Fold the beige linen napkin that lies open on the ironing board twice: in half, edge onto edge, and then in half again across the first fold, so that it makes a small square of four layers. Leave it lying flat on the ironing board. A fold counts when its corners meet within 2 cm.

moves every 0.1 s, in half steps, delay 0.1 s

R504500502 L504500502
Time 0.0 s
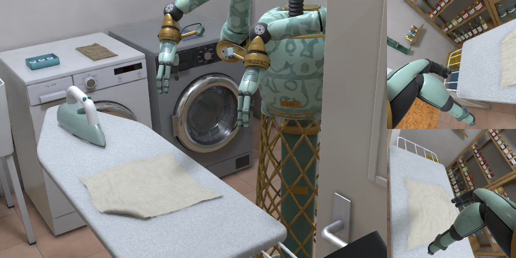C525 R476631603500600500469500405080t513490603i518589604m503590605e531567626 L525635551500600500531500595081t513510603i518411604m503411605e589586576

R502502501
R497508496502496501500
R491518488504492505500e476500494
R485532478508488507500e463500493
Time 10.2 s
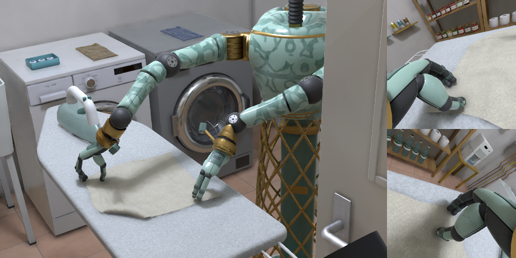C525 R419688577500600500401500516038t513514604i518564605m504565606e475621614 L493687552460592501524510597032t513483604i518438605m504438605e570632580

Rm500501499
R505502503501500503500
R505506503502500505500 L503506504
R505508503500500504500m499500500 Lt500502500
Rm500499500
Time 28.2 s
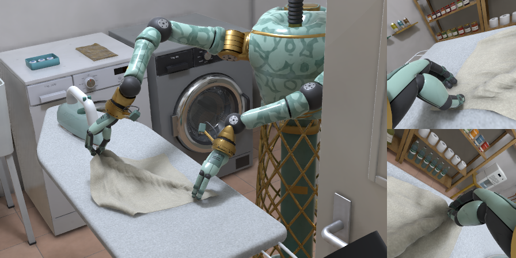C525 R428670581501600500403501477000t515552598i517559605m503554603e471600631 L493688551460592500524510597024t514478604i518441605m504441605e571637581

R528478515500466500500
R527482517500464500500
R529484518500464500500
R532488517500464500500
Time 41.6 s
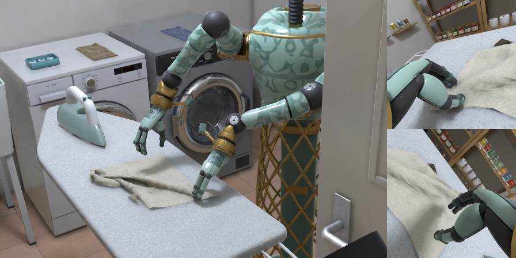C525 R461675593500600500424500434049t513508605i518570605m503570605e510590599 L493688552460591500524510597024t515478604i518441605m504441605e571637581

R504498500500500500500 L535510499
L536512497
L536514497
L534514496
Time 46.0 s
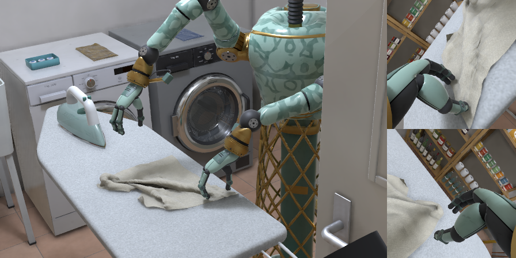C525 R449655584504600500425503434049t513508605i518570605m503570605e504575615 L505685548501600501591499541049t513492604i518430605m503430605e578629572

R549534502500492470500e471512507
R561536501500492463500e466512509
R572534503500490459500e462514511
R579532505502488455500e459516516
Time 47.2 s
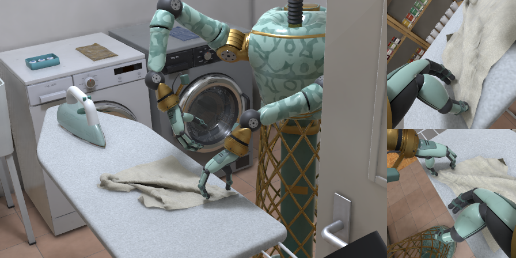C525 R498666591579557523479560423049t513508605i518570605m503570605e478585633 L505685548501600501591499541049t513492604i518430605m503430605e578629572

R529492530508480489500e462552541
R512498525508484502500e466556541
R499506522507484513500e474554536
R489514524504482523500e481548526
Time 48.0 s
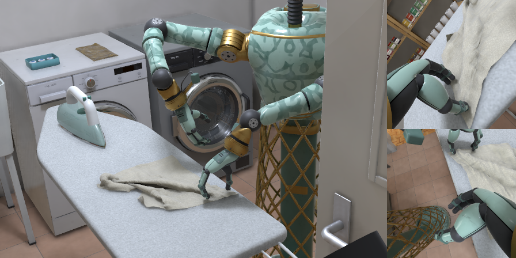C525 R498668601561563548490566426049t513508605i518570605m503570605e467606649 L505685548501600501591499541049t513492604i518430605m503430605e578629572

R433504484487512550500e496528516
R429494479483518548500e498528517
R427486479480524546500e499524518
R429478479479528543500e499520515
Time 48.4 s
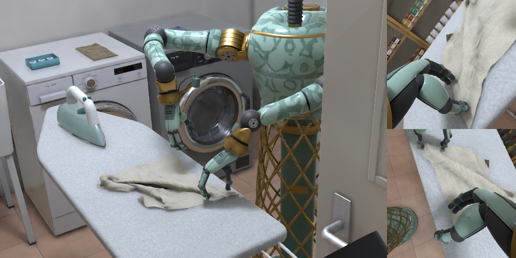C525 R483670596538585537462550422049t513508605i518570605m503570605e466613654 L505685548501600501591499541049t513492604i518430605m503430605e578629572

R433472481479528539500
R439470487479528534500
R445468493478526531500
R452468496481524526500
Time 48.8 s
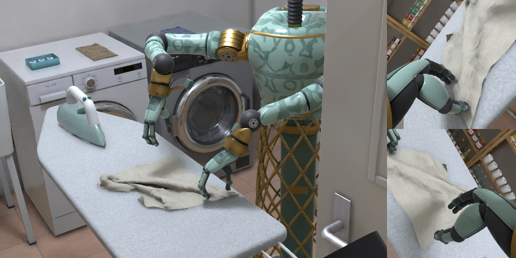C525 R467665592517597516434523428049t513508605i518570605m503570605e466618658 L505685548501600501591499541049t513492604i518430605m503430605e578629572

R462472499484520521500
R472478501489516517500
R483486502492510510500
R494492503497504505500
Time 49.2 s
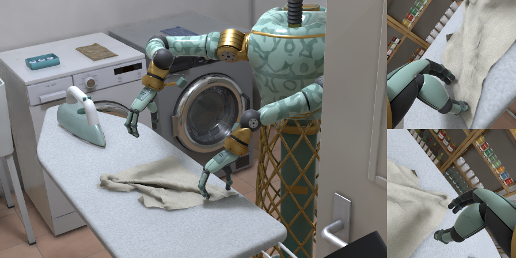C525 R456659590502600502422503438049t513508605i518570605m503570605e467621660 L505685548501600501591499541049t513492604i518430605m503430605e578629572

R501496503499502502500
hold
hold
hold
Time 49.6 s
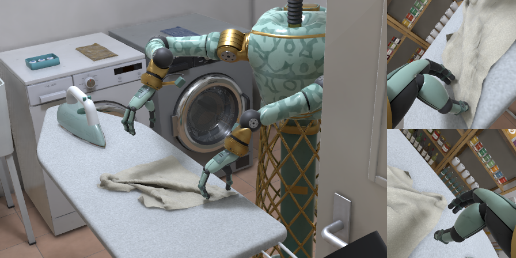C525 R455658590500600500420500440049t513508605i518570605m503570605e467621660 L505685548501600501591499541049t513492604i518430605m503430605e578629572

R504500502
R510508508
R524530518500502500500
R536550526500504500500e504516518
R537560527500504500500e507516517
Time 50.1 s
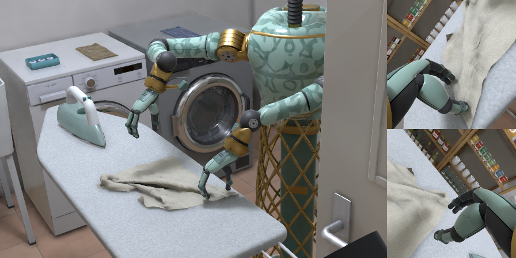C525 R458663592500600500419500441049t513508605i518570605m503570605e467623662 L505685548501600501591499541049t513492604i518430605m503430605e578629572

R534564525500506500500e504512509
R530568521500506500500
R523568517500504500500
R514556512500504500500
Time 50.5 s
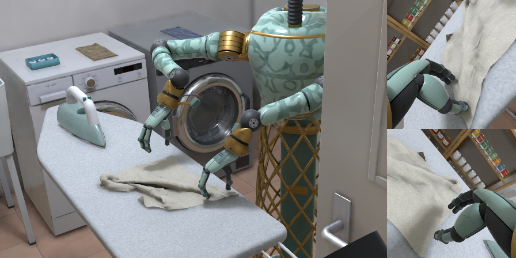C525 R465677597500600500417500444049t513508605i518570605m503570605e468626665 L505685548501600501591499541049t513492604i518430605m503430605e578629572

R510540508
R506520506
hold
hold
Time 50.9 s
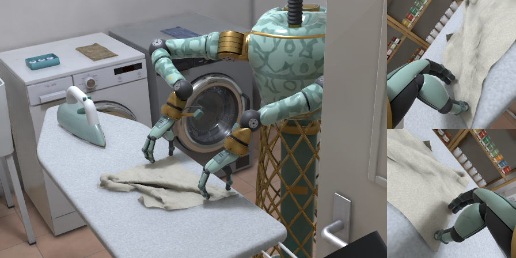C525 R466685598500600500416500445049t513508605i518570605m503570605e468625663 L505685548501600501591499541049t513492604i518430605m503430605e578629572

hold
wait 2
R502496501
hold
hold
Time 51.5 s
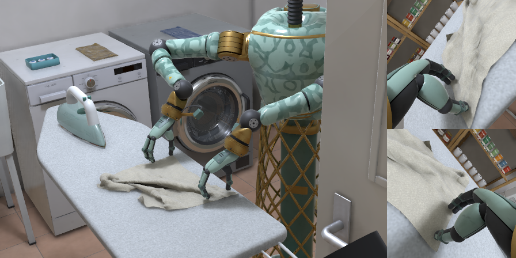C525 R466684598500600500416500445049t513508605i518570605m503570605e468625663 L505685548501600501591499541049t513492604i518430605m503430605e578629572

hold
R504506505 L507504508499500502500
R504514505 L508512511498500504500
R504518505 L508516511498502504500
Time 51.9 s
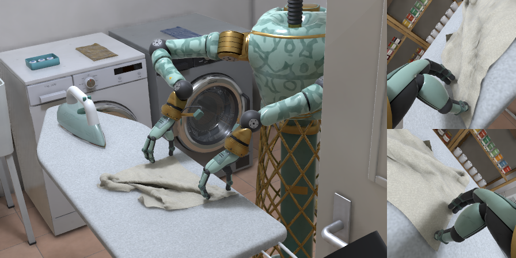C525 R466685599500600500416500445049t513508605i518570605m503570605e468625663 L505686549500600500591500541049t513492604i518430605m503430605e579629571

R504516505 L505514507
R504512502500502500500 L504510505
R502510501 L504510505
R501510503
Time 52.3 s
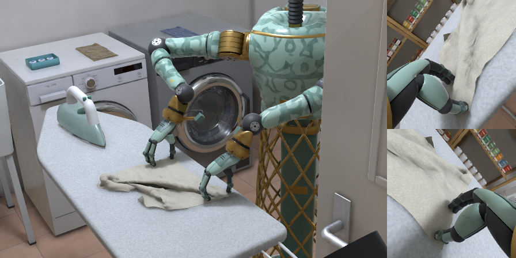C525 R466688599500600500416499446049t512509605i518570605m503571605e467624661 L505688550499600500591501541049t512491604i518430605m503430605e579630571

L504508502
R499508502
hold
R501506503t501500500 Lt501502500
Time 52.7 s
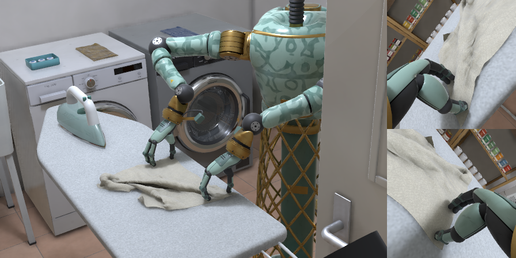C525 R466688599500600500416500446049t512508605i518570605m503570605e467623660 L505688550499600500591501540048t512490604i518430605m503429605e579631572

Lt501503500
hold
Lt502503501
Rt501503500i500498500m500497501 Lt501498501i500502500m500503500
Rt500505500i500495500m500495501 L504506502t501495500i500505500m500505500
Rm500495500
Rt500505500i500495500m500495500 Li500505500m500505500
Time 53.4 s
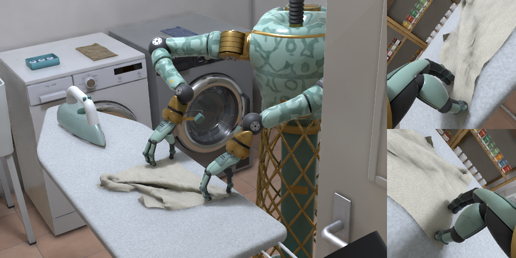C525 R466688599499600500416499446047t513509604i518567606m503569605e467623660 L505688550499600500591501540045t512490604i518433605m503432605e579631572

Rt500505500i500495500m501500500 Lt501495500i500505500m500505500
Ri500495500m500501500 Li500505500m500505500
Rt500505500i500494500 Lt501500500i500505500m500505500
Ri500494500 Li500505500m500505500
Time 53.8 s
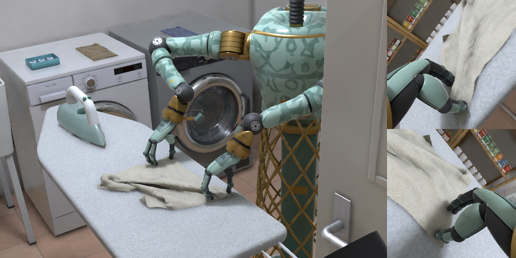C525 R466688599500600500416499446043t512511605i518564606m503568605e467623660 L506688550499600500591501540039t512489604i518438605m503437605e579631572

Rt500505500i500494500 L500508500i500506500m500505500
Rt500505500i500499499 Li500506500m500505500
R503506504t500505500 Li500506500m500505500
Li500507499m500505500
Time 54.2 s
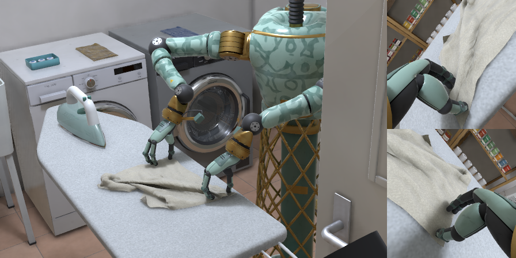C525 R466688599500600499416499446040t512513605i518563606m503569605e467623660 L505688550499600500591501540037t512491604i518441606m503442605e578631572

Rt500505500 Li500503499m500505500
R501504503i500501500 Lm500505500
Lm500505500
Rt500505499 Lm500505500
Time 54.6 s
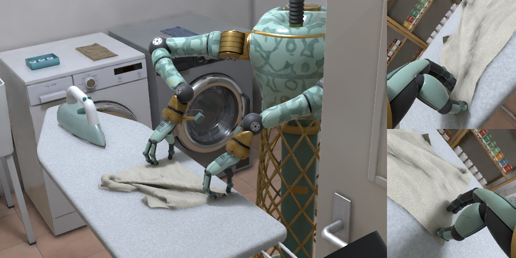C525 R466688599500600500416500446039t512514605i518563605m503569605e467623660 L505688550499600500591501540032t512490604i518444605m503448605e579631572

R501506503 Li500499500m500505500
L504510502m500505500
Ri500498500m500499500 Lm500505500
Rt501515497i500490498m500495499 L504508500t501494500i500501500m500501500
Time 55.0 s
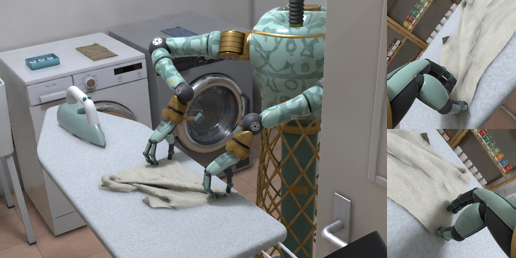C525 R466688599500600500416500446038t512516604i518563605m503570605e467623660 L505688550499600500591501540030t512490604i518443605m503453605e578631572

R502506501t503527492i499483496m500490498 Lt502481498i500509498m500504498
Rt503531489i499481494m500488498 Lt503469493i499517495m501507496
R502504501t503523491i500485496m500488499 Lt503464489i499519492m501509495
R502504501i500490497m500491499 L502508501t503470489i499515493m501509496
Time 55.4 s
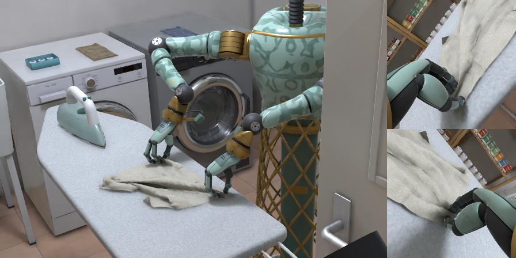C525 R466689599500600500416500446003t514538598i517549602m503561603e467623660 L505688550500600500591500540005t513474602i517455602m504458603e579631572

R503504504t502511495i500488496m500493499 Lt502482493i500511496m500508498
R504506505t502512495i499486495m500494499 L505504503
Rt502513494m500495499 L504506505t502482492i500512495m499509497
Rt502514494i499484494m500496500 Lt501480490i498514494m500511496
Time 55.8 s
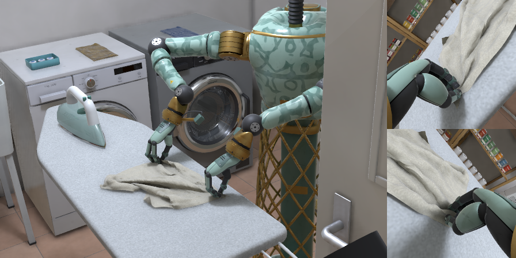C525 R466689599499600499416499446000t514540599i518549603m503552602e467623660 L505688550499600500591501540000t515468602i519457602m504460603e579631571

Rt503514493m500496500 L505508503t501479490i497514494m500511496
Rt503515493i499483493 L505510503t501478490m500511496
Rt503516492i500482493m501496499 Lt502477489i499516492m501511495
L506510501t502475488i499516492
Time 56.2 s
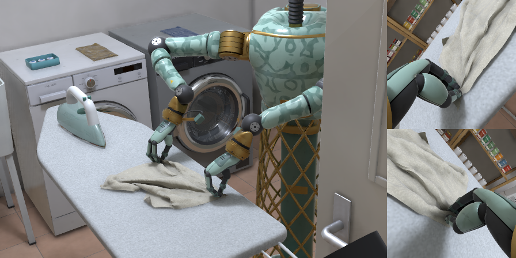C525 R466688599500600499416499446000t512541599i515549604m503549602e467623660 L505688550499600499591502540000t514469602i517458603m504463604e579631572

Rt505517491i503481492 L506510501i499517492
R500508504503500499500i503481492m500495499
Rt505518490 Lt502474488i499517491
R503506504t505518490i502481491m500495498 L506510501t503473487i499518491
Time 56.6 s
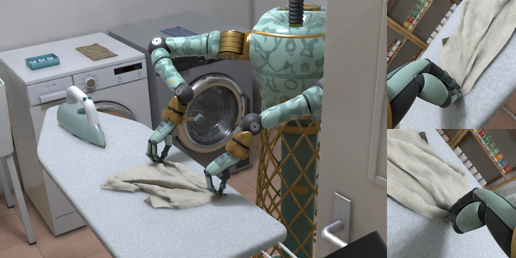C525 R466688599499600499416499446000t512540600i516548604m504549603e467623660 L505688550499600499592501540000t514470603i517459604m503464604e578631572

Rt504519490i500481491m500496498
Ri499480491m500496498
L508508502t503472486
Rt504519489 Li498518490
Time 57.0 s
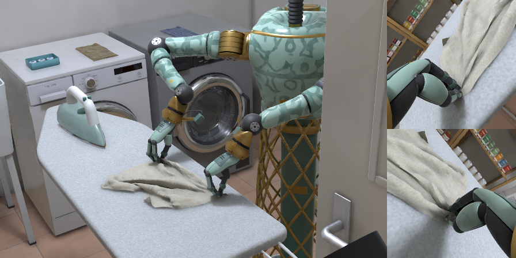C525 R466688599499600500416499446000t512541600i517548605m503548603e467623660 L505688550499600500591501540000t514470603i517460604m503464604e579631572

Rt504520489m501495498 L506510501
hold
Ri498480490
hold
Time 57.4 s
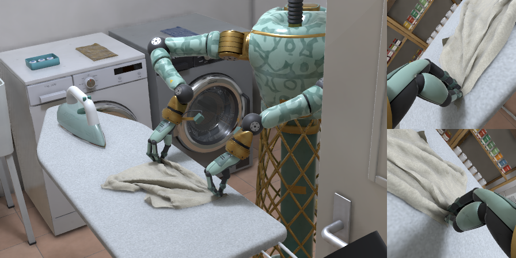C525 R466688599499600500416499446000t513541601i518547605m504547603e467623660 L505688550499600500591501540000t515470603i518460605m503464604e579631571

Ri498479490
Rt503521488
hold
R504506502m500495498
hold
R504502502 L506504501
R504490502 L506492501
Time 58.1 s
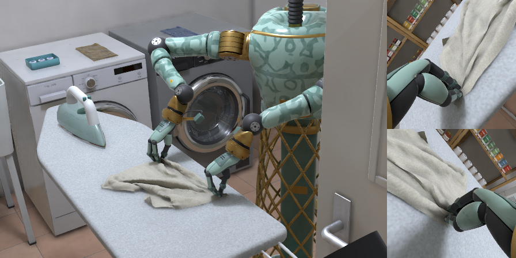C525 R466688599500600500416499446000t513541601i518547605m504547603e467623660 L505688550499600500591501540000t515470603i518460605m503464604e579631571

R504474502i498478489m500494497 L504476502
R504456502 L504458505
R504458505t504522487 L506456506
R504476505 L508474507
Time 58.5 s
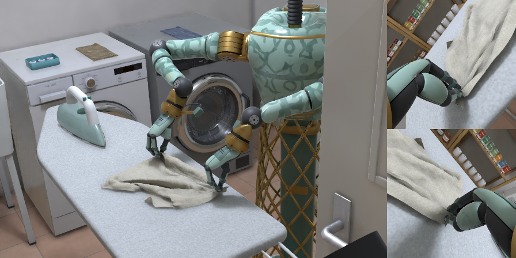C525 R466682598500600500416500446000t513541601i518547605m504547603e468626664 L505682549499600500591501541000t515469603i518459605m504465604e580627570

hold
hold
hold
R504500502 L504500502
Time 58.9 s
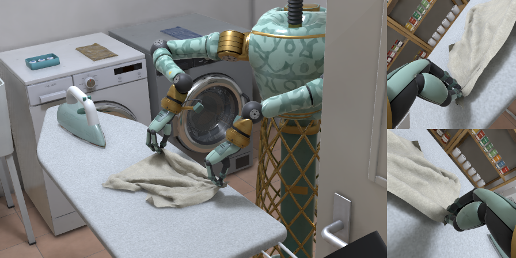C525 R466680599500600500416500446000t513541601i518547605m504547603e469627665 L505680550499600500591501540000t515469603i518459605m504465604e581625569

hold
hold
hold
hold
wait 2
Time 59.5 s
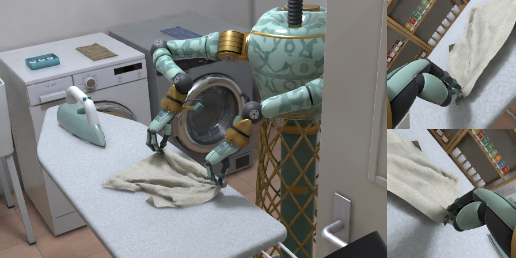C525 R466680599500600500416500446000t512541601i519547605m504547603e469627665 L505680550499600500591501540000t514469603i518459605m504465604e581625569

hold
L504500505
Li497520489
hold
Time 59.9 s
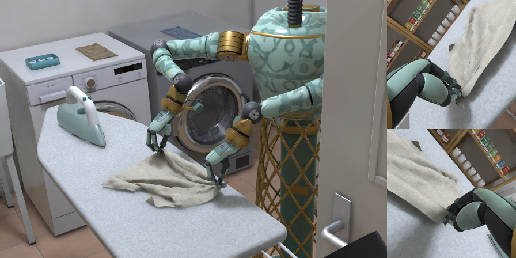C525 R466680599500600500416500446000t512541601i518546605m504547603e469627665 L505680550499600500591501541000t514469603i518459605m504465604e581625569

hold
hold
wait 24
R504472502500498500500 L508472502500498500500
R504442500500496500500 L510442503500496500500
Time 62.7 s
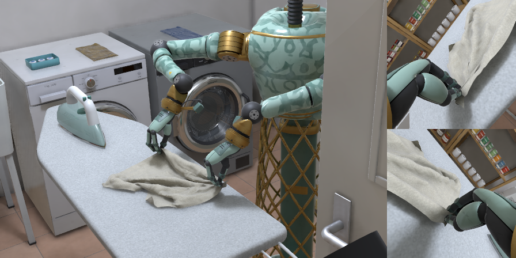C525 R466679599500600500416500446000t512541601i519546605m504547603e469627665 L505680550499600500591501541000t515468603i518458605m504465604e581626569

R507426499499496502500 L513424505500494500500
R509420500499496502500 L515418506500492500500
R512418500500494500500 L516416504500492500500
R513416500 L516418504501494498500
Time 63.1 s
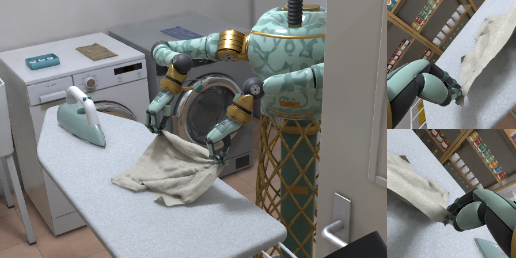C525 R467663598500600500418500443000t512541601i519546605m504547603e469627666 L507663550499600500589501545000t515468603i518458605m504465604e583616567

R515418501500496500500 L520420504501496498500
R517420502 L524420506500496500500
R523420504500498500500 L526420507500496500500
R527420505500496500500 L527420508500496500500
